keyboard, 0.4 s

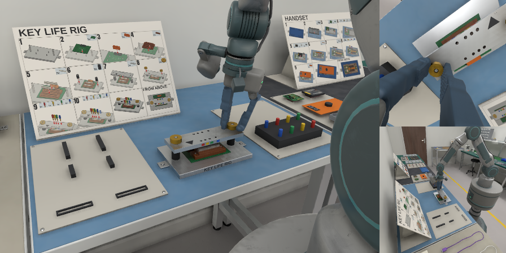R 103 332 672, -8 100 3, -92 -9 38, 25. Base. Camera 396, 1 45 89, 100 -2 0

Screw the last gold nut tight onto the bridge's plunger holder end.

> d9 w7 k1 e49 x9
